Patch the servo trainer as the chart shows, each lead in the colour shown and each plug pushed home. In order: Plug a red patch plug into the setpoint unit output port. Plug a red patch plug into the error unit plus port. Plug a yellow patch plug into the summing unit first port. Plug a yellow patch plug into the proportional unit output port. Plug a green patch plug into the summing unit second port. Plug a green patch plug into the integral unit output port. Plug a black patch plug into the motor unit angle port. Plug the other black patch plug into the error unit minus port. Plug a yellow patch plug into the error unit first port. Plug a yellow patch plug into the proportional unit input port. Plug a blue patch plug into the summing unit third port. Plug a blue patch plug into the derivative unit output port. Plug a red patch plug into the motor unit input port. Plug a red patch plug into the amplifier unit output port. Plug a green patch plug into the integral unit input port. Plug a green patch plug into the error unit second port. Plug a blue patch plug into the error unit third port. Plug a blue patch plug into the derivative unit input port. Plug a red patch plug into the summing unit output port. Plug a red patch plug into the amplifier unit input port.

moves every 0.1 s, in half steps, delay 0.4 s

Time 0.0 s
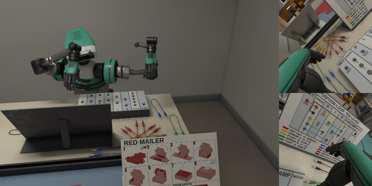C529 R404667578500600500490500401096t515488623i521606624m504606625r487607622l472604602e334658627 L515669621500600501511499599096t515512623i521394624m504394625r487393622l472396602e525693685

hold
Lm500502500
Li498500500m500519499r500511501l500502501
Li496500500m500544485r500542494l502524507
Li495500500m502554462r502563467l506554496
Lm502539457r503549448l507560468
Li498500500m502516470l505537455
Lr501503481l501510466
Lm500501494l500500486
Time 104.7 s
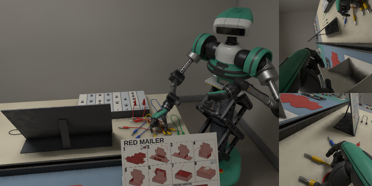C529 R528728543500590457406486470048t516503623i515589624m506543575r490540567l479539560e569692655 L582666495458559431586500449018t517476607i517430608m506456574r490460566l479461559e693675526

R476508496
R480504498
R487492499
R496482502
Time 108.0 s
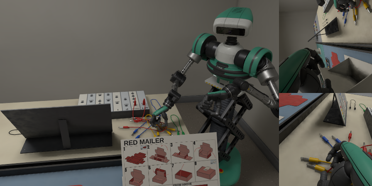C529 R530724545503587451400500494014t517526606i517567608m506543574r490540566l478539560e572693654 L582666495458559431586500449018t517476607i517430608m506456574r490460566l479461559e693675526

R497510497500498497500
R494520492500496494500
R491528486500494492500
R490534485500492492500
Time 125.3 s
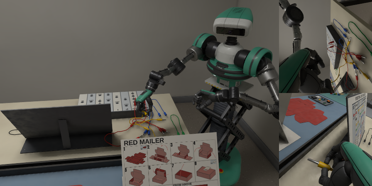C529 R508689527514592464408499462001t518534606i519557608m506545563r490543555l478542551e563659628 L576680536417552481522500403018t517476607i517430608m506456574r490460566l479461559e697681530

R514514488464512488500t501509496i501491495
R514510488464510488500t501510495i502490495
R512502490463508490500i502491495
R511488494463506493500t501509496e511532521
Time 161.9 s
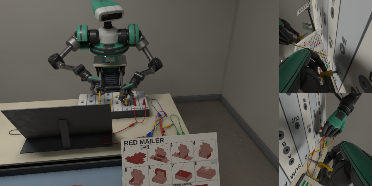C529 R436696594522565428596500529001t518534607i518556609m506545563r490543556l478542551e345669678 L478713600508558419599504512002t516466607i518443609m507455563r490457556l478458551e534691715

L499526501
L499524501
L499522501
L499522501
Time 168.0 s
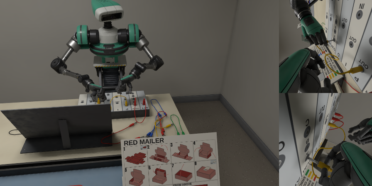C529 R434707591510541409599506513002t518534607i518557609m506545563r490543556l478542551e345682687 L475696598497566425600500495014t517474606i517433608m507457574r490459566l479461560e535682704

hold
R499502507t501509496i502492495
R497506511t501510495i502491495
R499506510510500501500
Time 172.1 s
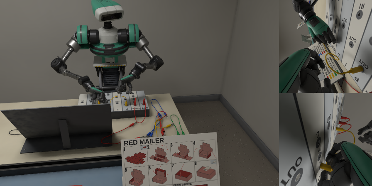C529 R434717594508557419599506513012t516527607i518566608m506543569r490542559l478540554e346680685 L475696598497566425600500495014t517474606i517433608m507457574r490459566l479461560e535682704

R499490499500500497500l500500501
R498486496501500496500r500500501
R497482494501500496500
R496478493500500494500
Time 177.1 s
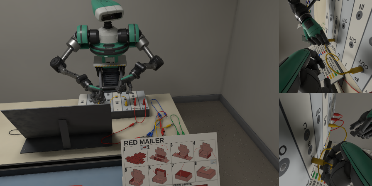C529 R433711591511556418599499512000t517543604i519557606m507545563r490543556l478542551e345679685 L475696599497565425600500495014t517474606i517433608m507457574r490459566l479461560e535682704

Ri502488494 L501492501500498500500t500502500i500497500
Rt502504497i501493496m500500502r500499502l500500501 L504486501500496500500
Rt501493502i500503499m500498507r500499504l501498505 L509478503500494500500
R499508504t501485503i499509501m500500508r501497507 L511474503497492500500
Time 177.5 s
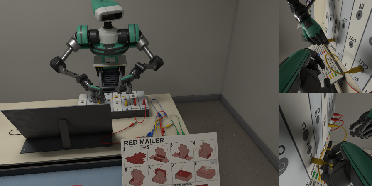C529 R433711591511557419599499513000t517543604i519557607m507545563r490543556l478542551e345678684 L475696598496566425600500495014t517474606i517433608m507457574r490459566l479461560e535682704

R497504511t500484503i498510501m500501507r500498507l501498506 L511472503497492500500
R496494518i499508501m500500505r500499505 L513472504500492500500
R497486530t500496500i500503501r500500502 L516472504500490500500
R497478535r500500502l500500501 L517472505497490500500
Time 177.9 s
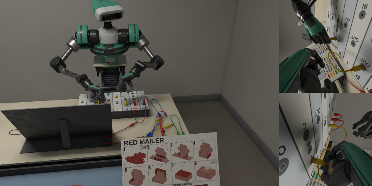C529 R433711592510557419599500513000t517540605i519560606m507543567r490542559l478540554e345678685 L476693599499565424600500499017t517476606i517430608m507457574r490459566l479461560e536681704

R499460530501502501500i500499500l500500501 L517474505497490500500
R501446520504504501500r500500501 L519474507497492500500
R504432507510510501500 L520476505499492499500
R507430498517518500500 L520478505500490500500
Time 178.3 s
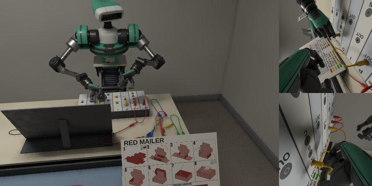C529 R432709597510557419599500513014t517526607i518568608m507543574r490540565l479539559e341679688 L480686600505564424600500506018t517476606i517430608m507457574r490459566l479461560e538680705

R508438494523524499500 L521478506500490500500
R506454497525528499500 L524478506497492500500
R506462497525530499500 L524480506497492500500
R506466497524528498500 L523480508499490499500
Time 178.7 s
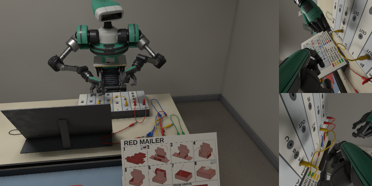C529 R432696599504563422600500505014t517526607i517568608m507543574r490540566l479539560e342676685 L484681601510563423599500513018t517476606i517430608m507457574r490459566l479461560e541678707

R507468496524528495500 L524482506499490499500
R507470496524528495500 L524482506500492500500
R505472494524528495500 L526484508500492500500e506500511
R505472494524528492500 L526484508497492500500
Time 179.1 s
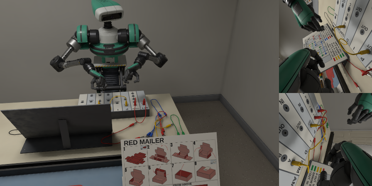C529 R433688599490576436599500484014t517526607i517568608m507543574r490540566l479539560e349674678 L489677602515562423598500519018t517476606i517430608m507457574r490459566l479461560e543677709

R507474496522528491500 L526486508497492500500
R507476496522528491500 L527486506500492500500
R508478494521528489500 L527486506500492500500
R508480494521528487500 L527488506499492499500
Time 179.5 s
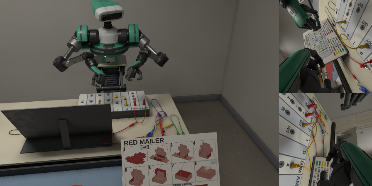C529 R434683599483585451594500466014t517526607i517568608m507543574r490540566l479539560e355672674 L494674604519562424597500525018t517476606i517430608m507457574r490459566l479461560e545676710

R505482494521528487500 L529490508499492499500
R505482494519528485500 L530488509499492499500
R508484494518528484500 L527490509499492499500
R508486494518528484500 L529490508499492499500
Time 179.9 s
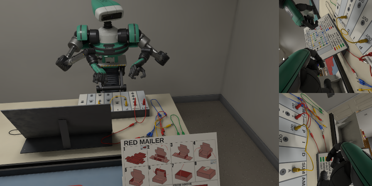C529 R436678598482594472584500445014t517526607i517568608m507543574r490540566l479539560e364668669 L501671605524561424595500531018t517476606i517430608m507457574r490459566l479461560e548675713

R508488494516528483500 L529492508500492500500
R508490494515528481500 L529492508500494500500
R508490491515528481500 L530492509499494499500
R510492493514528480500 L530492509499492499500
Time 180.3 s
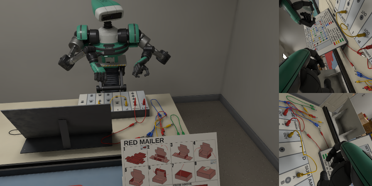C529 R437676598488598487572500431014t517526607i517568608m507543574r490540566l479539560e367667667 L506669607529560425593500536018t517476606i517430608m507457574r490459566l479461560e550674716

R508494494512528478500 L530494509500492500500
R508498494511528480500 L529494508499494501500
R508498494509522484500 L523494505499496499500
R506498497507516487500 L516496504499496499500
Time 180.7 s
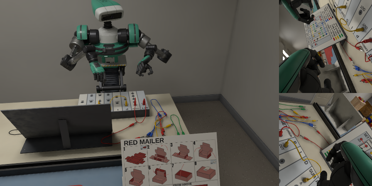C529 R440673596502600501554500416014t517526607i517568608m507543574r490540566l479539560e372667666 L514667609533559427591499541018t517476606i517430608m507457574r490459566l479461560e553672720

R501498499 L509498503
hold
R500498500500500500500
L500498500
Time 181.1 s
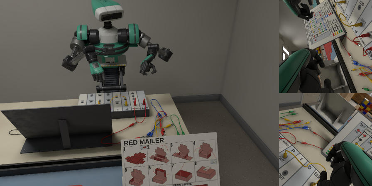C529 R442673595514599506540500408014t517526607i517568608m507543574r490540566l479539560e374668667 L518666610536559427590500544018t517476606i517430608m507457574r490459566l479461560e554671722

B500499499
B503491491
B508478476
B512463460
B514453448
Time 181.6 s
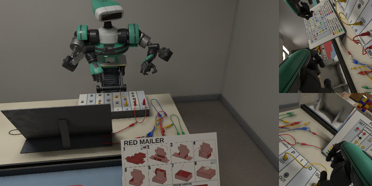C529 R442673595516598507538500407014t517526607i517568608m507543574r490540566l479539560e374669667 L519666610536558428589500545018t517476606i517430608m507457574r490459566l479461560e555671723

B516448443
B515450445
B513458453
B509471467
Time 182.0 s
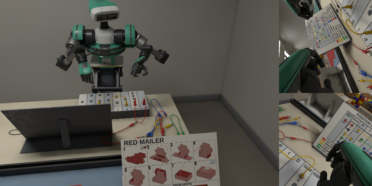C529 R419673591516599505530500405014t517526607i517568608m507543574r490540566l479539560e361668667 L497666599530559425593501537018t517476606i517430608m507457574r490459566l479461560e545671712

B505486484
hold
hold
hold
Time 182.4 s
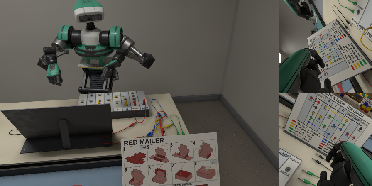C529 R375673587518598503515500401014t517526607i517568608m507543574r490540566l479539560e329669672 L453666584519559421597499523018t517476606i517430608m507457574r490459566l479461560e517671687

hold
hold
hold
hold
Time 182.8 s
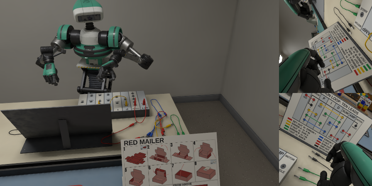C529 R372673588517599502514500401014t517526607i517568608m507543574r490540566l479539560e323669674 L451666583517559421598500521018t517476606i517430608m507457574r490459566l479461560e512671683

hold
hold
hold
R499520501501500496500
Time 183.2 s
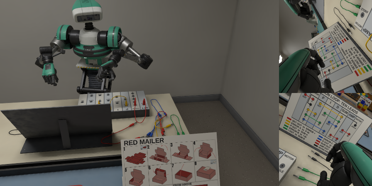C529 R371673587517598502514500401014t517526607i517568608m507543574r490540566l479539560e323669674 L449666583517559421598500521018t517476606i517430608m507457574r490459566l479461560e512671683

R500542503501498493500
R502568504501496487500
R502586504502496483500
R500596503502496480500
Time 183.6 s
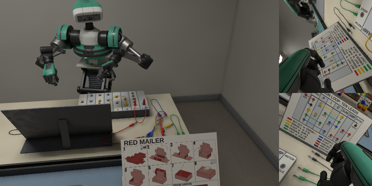C529 R372673588518598502514500401014t517526607i517568608m507543574r490540566l479539560e323669673 L450666583517559421598500521018t517476606i517430608m507457574r490459566l479461560e512671683

R501596501502498480500
R501596501502496480500
R501596501504496482500
R499596501504496482500
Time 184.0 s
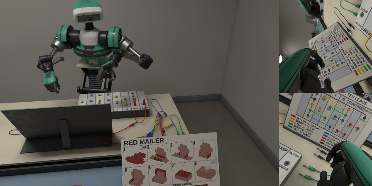C529 R372689588527596505517500401014t517526607i517568608m507543574r490540566l479539560e322676679 L450666583517559421598500521018t517476606i517430608m507457574r490459566l479461560e512671683

R501592501502498483500
R501576501501498484500
R500554500500498489500
R499530501
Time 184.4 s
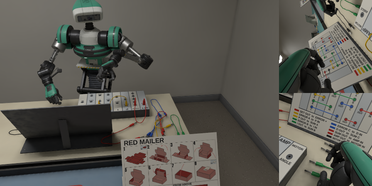C529 R373709589540591508519501402014t517526607i517568608m507543574r490540566l479539560e323686685 L450666583517559421598500521018t517476606i517430608m507457574r490459566l479461560e512671683

R500510500501500499500
hold
hold
R506508500501500501500
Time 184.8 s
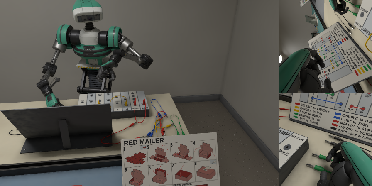C529 R373724589549587510521500402014t517526607i517568608m507543574r490540566l479539560e325690689 L450666583517559421598500521018t517476606i517430608m507457574r490459566l479461560e512671683

R510518498504498501500
R516528498509496503500
R517534497509496503500
R513532498507496501500
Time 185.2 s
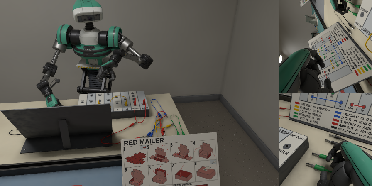C529 R374724589549587511521500402014t517526607i517568608m507543574r490540566l479539560e326690689 L450666583517559421598500521018t517476606i517430608m507457574r490459566l479461560e512671683

R506524500
R501518501
R500518500
R500514500
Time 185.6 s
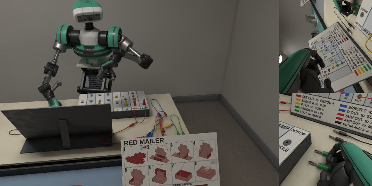C529 R377731589547586517524506403014t517526607i517568608m507543574r490540566l479539560e329689686 L450666583517559421598500521018t517476606i517430608m507457574r490459566l479461560e512671683

R500508500
R500504500
hold
hold
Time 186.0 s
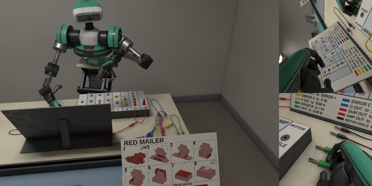C529 R377735589547586518525507403014t517526607i517567608m507543574r490540566l479539560e331689686 L450666583517558421598500521018t517476606i517430608m507457574r490459566l479461560e512671683

hold
Rt500505500i500496501
R499504501
Ri500495501
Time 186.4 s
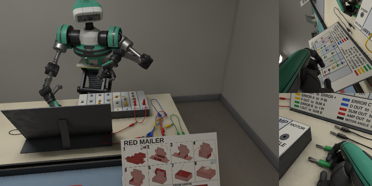C529 R377735589547586518525507403014t517526607i518567607m507543574r490540566l479539560e331689686 L450666583517558421598500521018t517476606i517430608m507457574r490459566l479461560e512671683

Rt500502500i500495500
Rt500502500i500495500
Rt500502500i501495500
Rt500503500i500498501
